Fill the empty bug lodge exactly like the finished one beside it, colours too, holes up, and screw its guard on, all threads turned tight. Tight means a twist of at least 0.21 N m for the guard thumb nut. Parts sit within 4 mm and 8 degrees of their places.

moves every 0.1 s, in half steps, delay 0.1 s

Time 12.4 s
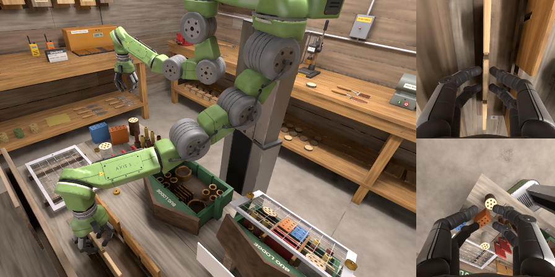C535 R402629540501600500599499486025t518479646i518521647m482521647r482480647e470586509 L425674353500600500569500572011t518513646i518486646m482486646r482513647e493596387

Lt500495500i500505500m500505500r500495500
Lt500499499i500502499m500502499r500498499
Lt500490495i500516493m500515493r500485493
Lt500480489i500529484m500528484r500472483
L501498499t500474485i500536477m500536477r500464476
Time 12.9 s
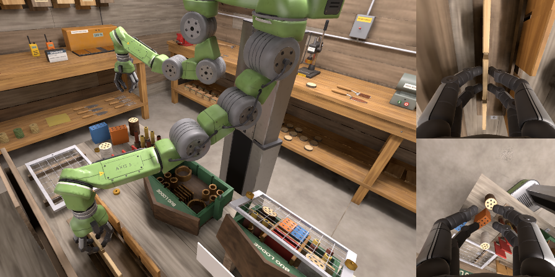C535 R402629540501600500599499486025t518479646i518521647m482521647r482480647e470586509 L425674353500600500569500572005t518510646i518489646m482489646r482510647e493596387

Lm500535478
Lm500534478
Lt500476485r500466477
hold
L503496500
L503484500500498500500
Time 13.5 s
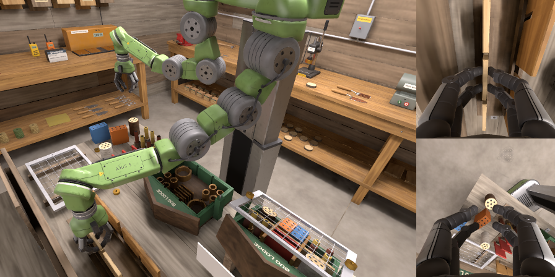C535 R402629540501600500599499487025t518479646i518521647m482521647r482480647e470586509 L425674353500600500569500572002t518508646i518490646m482490646r482508646e493596387

L503468500
L503444500
L504422502501500501500
L504400502e503482500
L507392505
